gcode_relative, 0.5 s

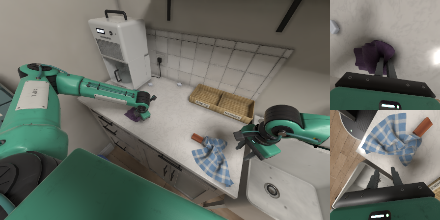R 428 -194 123, 1 1 -100, 79 61 1, 35. L 510 350 19, 19 31 -93, -46 -81 -36, 10. Base. Head 22 46. Camera 128 30 576, 64 26 -72, 37 -93 0

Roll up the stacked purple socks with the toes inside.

T2 G91 G1 X0.4 Y0.3 Z0.5 A0.0 B0.4 C0.4 S4.2
